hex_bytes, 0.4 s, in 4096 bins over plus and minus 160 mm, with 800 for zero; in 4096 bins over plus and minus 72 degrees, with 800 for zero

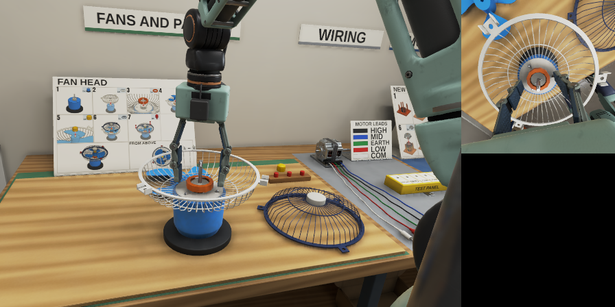R -43 291 622, 0 100 0, 100 0 -8, 77. Base. Camera 447, 3 36 93, 100 -7 0

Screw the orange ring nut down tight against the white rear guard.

80A80F8277FF8028239EA800800800
